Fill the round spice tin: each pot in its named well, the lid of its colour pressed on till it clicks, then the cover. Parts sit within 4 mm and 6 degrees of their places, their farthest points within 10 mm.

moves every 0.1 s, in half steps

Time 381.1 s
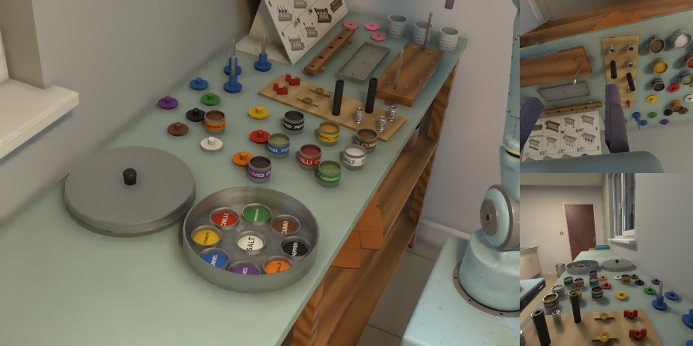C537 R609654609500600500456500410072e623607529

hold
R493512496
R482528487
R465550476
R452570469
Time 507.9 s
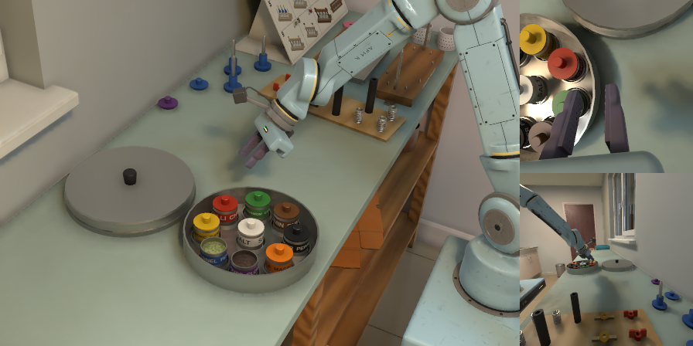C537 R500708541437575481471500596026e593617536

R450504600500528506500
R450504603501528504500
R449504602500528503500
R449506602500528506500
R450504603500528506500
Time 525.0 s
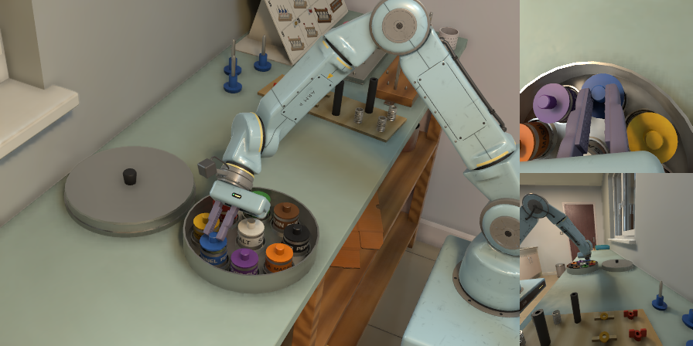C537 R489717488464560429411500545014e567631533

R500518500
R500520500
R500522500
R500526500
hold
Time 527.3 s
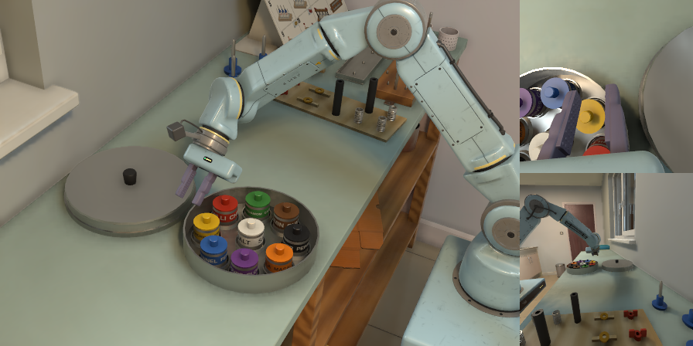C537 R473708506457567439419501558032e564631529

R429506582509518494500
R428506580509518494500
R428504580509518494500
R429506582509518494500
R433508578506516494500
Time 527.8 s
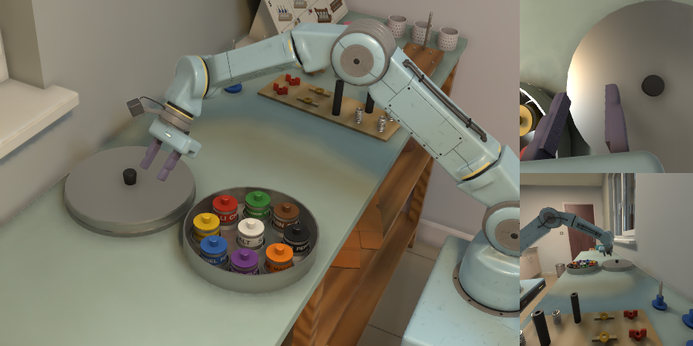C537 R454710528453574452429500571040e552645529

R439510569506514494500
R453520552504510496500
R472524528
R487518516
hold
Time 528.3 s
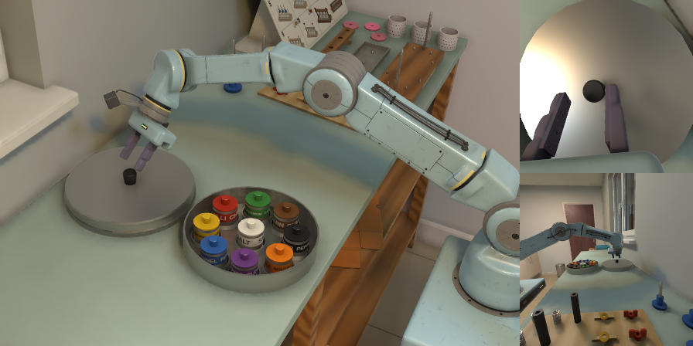C537 R443714540452577458434501575040e543661532

R500500500
hold
hold
R497504497
R493510493
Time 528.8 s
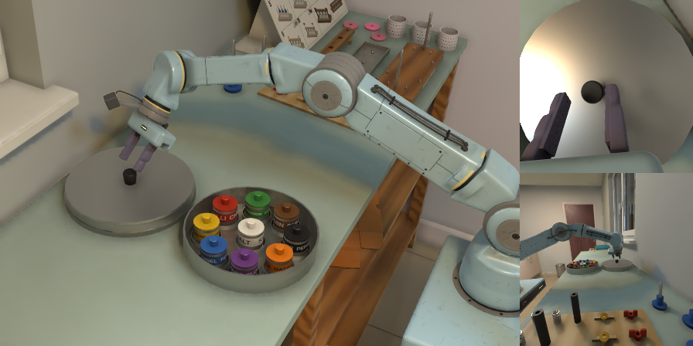C537 R443715540452577458434500575040e543661532

R494520491
R499530496
R501532499
R503530497500500500460
R504518496
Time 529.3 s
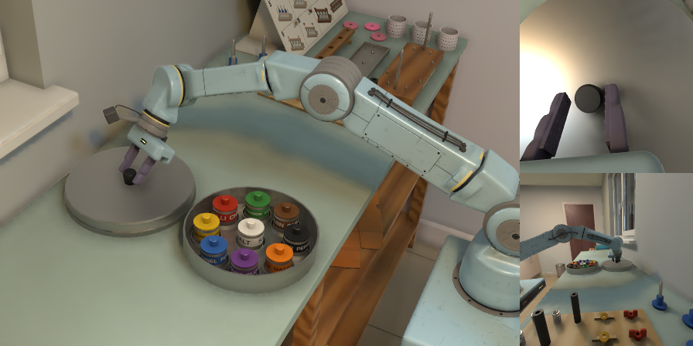C537 R443722538452577458434500575037e542664532

R503508497
hold
R501500499
hold
hold
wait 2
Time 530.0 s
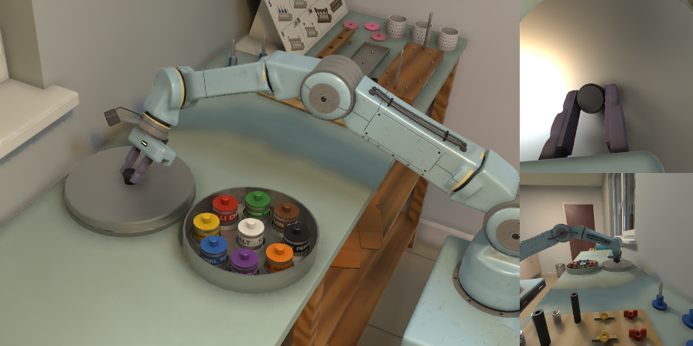C537 R443722538452577458434500575026e542663532

R500478500
R500452500
R503418497
R510404496
R531426483
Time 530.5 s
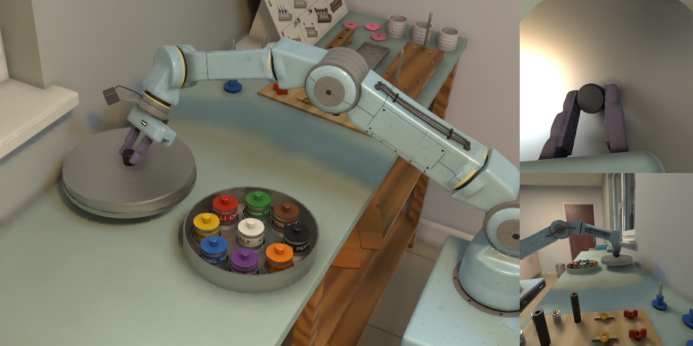C537 R444708537452577458434500575026e544657530

R552458471
R565478461
R577490455
R586496451e569416485
R592498448
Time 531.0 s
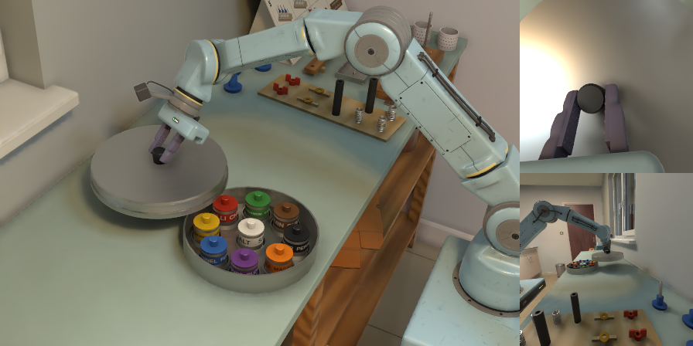C537 R462702527451577458434500576026e560633525

R595498448
R596498444
R595500445
R595500445
R595500445
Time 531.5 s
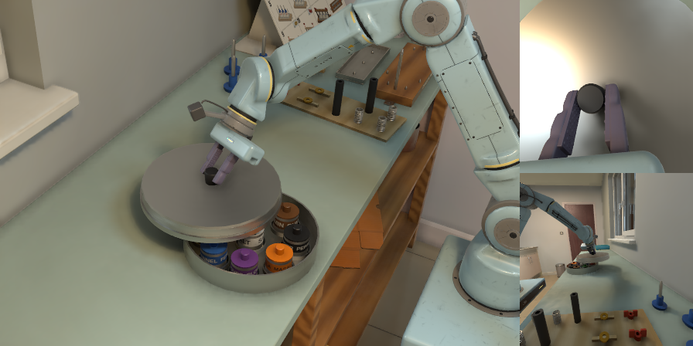C537 R488702512451577458434500575026e579617518

R589506448
R579516452
R551528472
R523534489
R504524499
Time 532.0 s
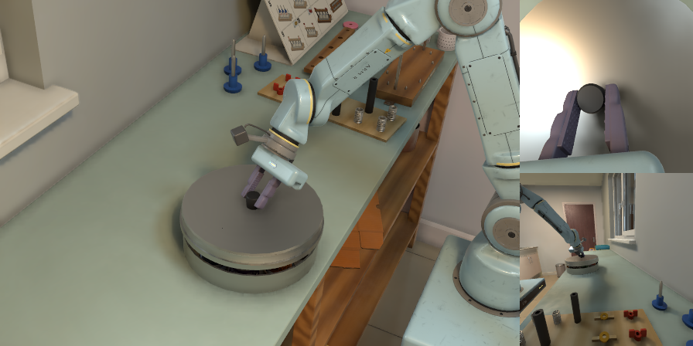C537 R505707503452577458434500575026e588611515

R501506499
hold
hold
R499508501
R499516501
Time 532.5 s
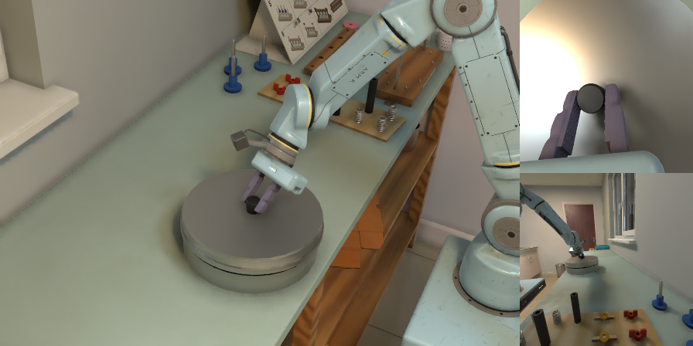C537 R505709502452577458434500575026e587612516

R500518500
R501516499
R500514500
R499512501
R500506500
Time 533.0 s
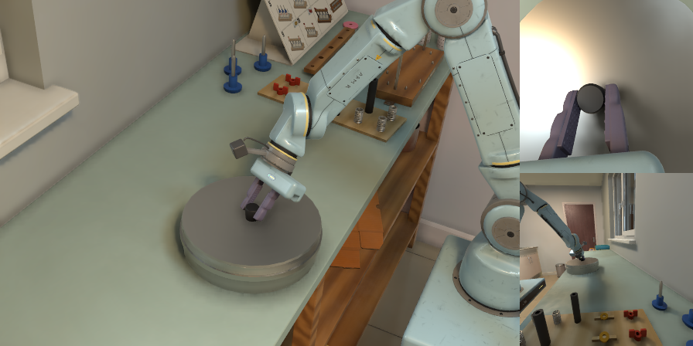C537 R505713502452577458434500575026e584614518

R501504499
hold
hold
R501502499
R501502499500500500513
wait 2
R500500500
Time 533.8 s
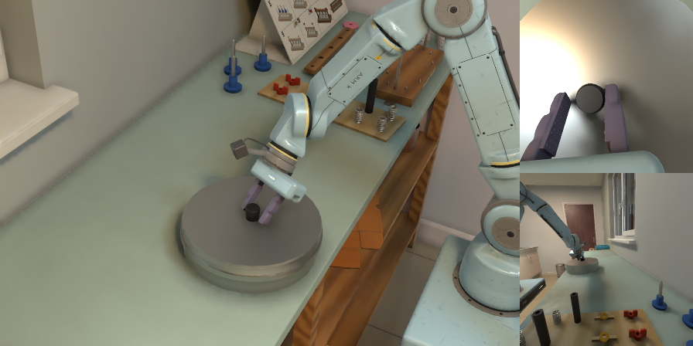C537 R505713502451576458434500575039e584614518

R500496500
R497480503
R499460504
R503436503
R510418501
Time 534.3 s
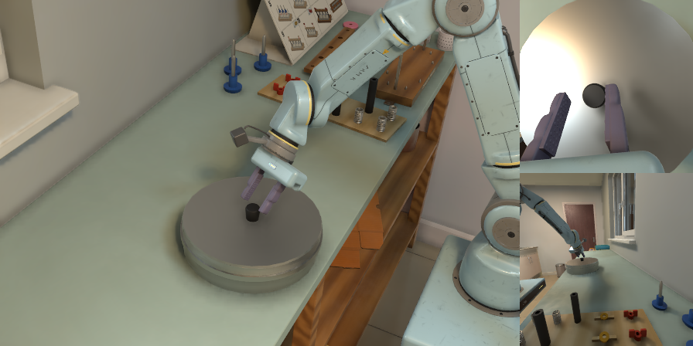C537 R505705503452576457434500575039e589611515

R524414499
R537420497
R537444497
R524470499
R511488500
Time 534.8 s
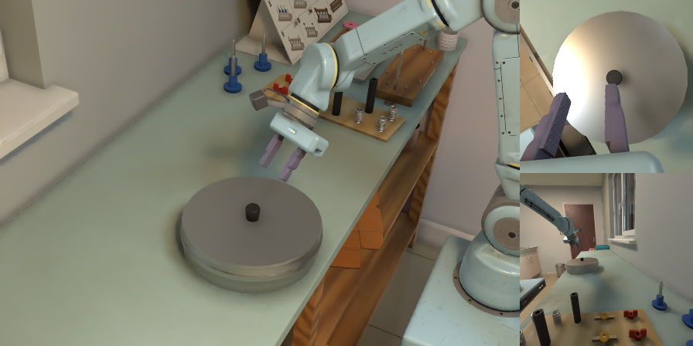C537 R513688503452577458434500575039e603604506

R504494499
R500500500
hold
hold
hold
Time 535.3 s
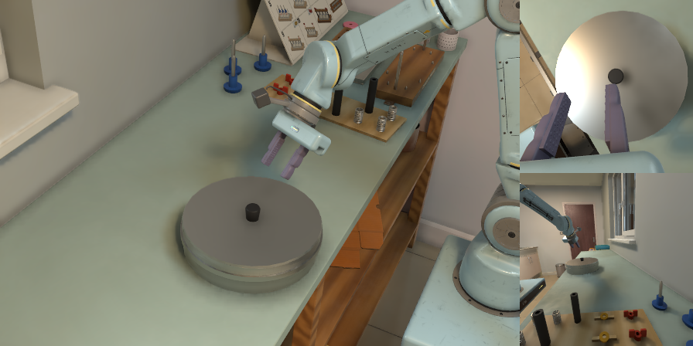C537 R513687503452577458434500575039e604604506

hold
hold
hold
hold
hold
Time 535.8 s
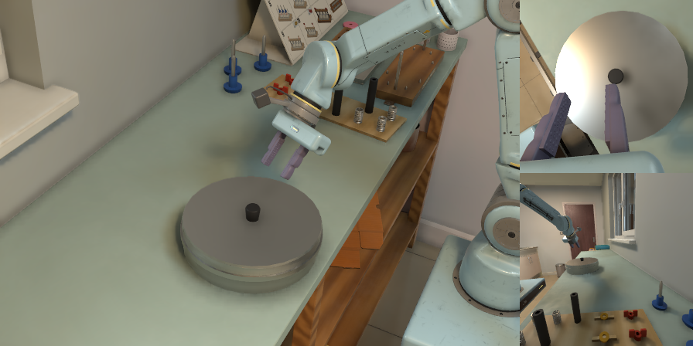C537 R513687503452577458434500575039e604604506

done
